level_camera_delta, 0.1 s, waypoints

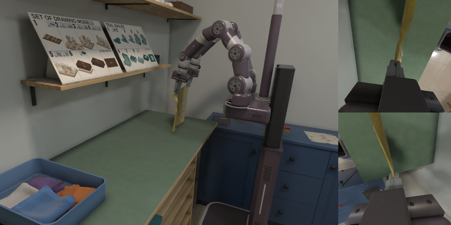R 152 311 1714, -20 98 8, -90 -21 38, 3. L 62 314 1487, -19 98 8, 90 20 -38, 4. Base. Camera 1463, 1 29 96, 100 -5 0

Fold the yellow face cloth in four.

R500501502500500500497 L500500500500500500499 B500500500
